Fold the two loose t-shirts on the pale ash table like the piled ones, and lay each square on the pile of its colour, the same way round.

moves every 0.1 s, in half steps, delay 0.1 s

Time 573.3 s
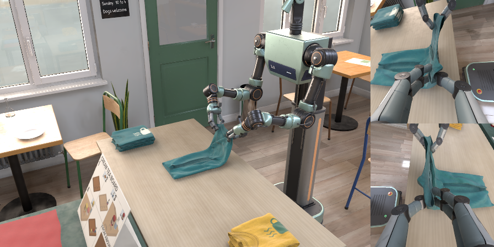C525 R537717695514573433411479459000t500489647i512506647m488506647e599692769 L552717663458573554589521541000t500506646i512494647m488494648e647691666

R491490496 L491490496
L497494499
hold
L503498501500500500500
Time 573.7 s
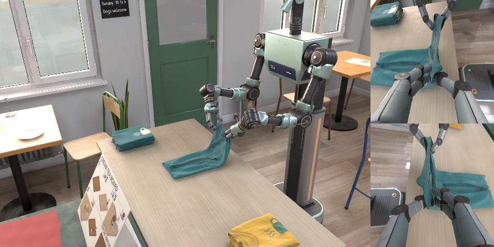C525 R536716695517573434411482458000t500489647i512506647m488505647e596691768 L551715662460573555589518542000t500506646i512494647m488494648e644690664

R501498502
hold
L501498502
hold
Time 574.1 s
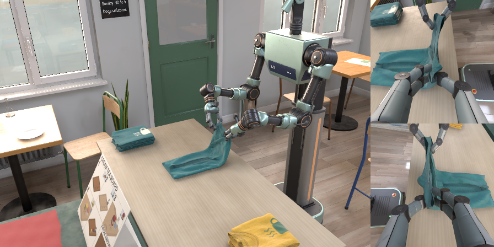C525 R536716695516573434411482458000t500489647i512506647m488505647e596691768 L551716662460573555589517542000t500506646i512494647m488494648e644690664

hold
B505500500
B515500500
B529500500
L494502497 B541499500
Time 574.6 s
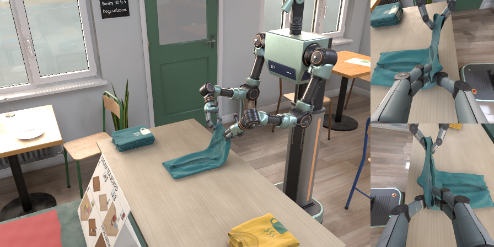C525 R534715694516573434411482458000t500489647i512506647m488505647e594691767 L550715661460573555589518542000t500506646i512494647m488494648e642690663

B552499500
B558499500
B561500500
B561499499
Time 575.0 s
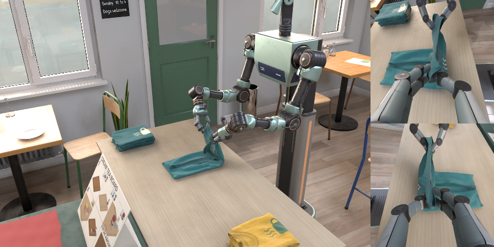C525 R512716684516573434411482458000t500489647i512506647m488505647e570691756 L528716651460573555589517542000t500506646i512494647m488494648e618690652

B557499499
B549499500
R506496503500500500500 B541500500
B530500500
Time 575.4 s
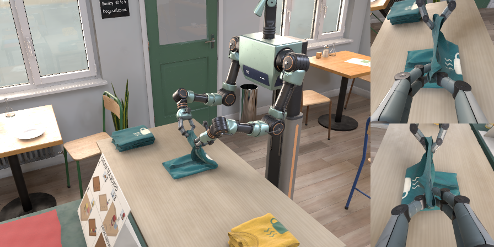C525 R492716674517573434411482458000t500489647i512506647m488505647e551691747 L507716641460573555589517542000t500506646i512494647m488494648e599690643

B518500500
hold
hold
hold
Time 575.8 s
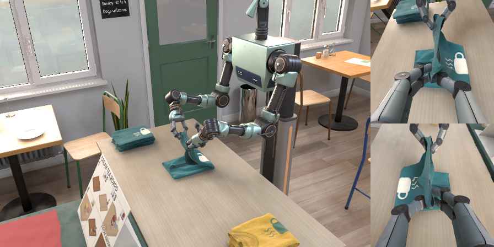C525 R486716671517573434411483458000t500489647i512506647m488505647e547691745 L501716638460573555589517542000t500506646i512494647m488494648e595690641

hold
hold
hold
hold
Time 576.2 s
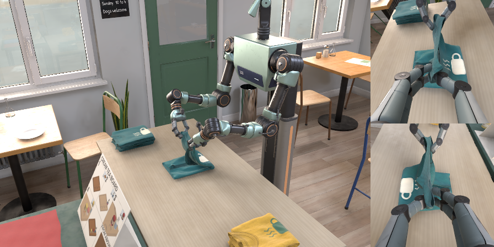C525 R487716672517573434411482458000t500489647i512506647m488505647e547691744 L502716639460573555589517542000t500506646i512494647m488494648e595690641

R504496503
hold
hold
hold
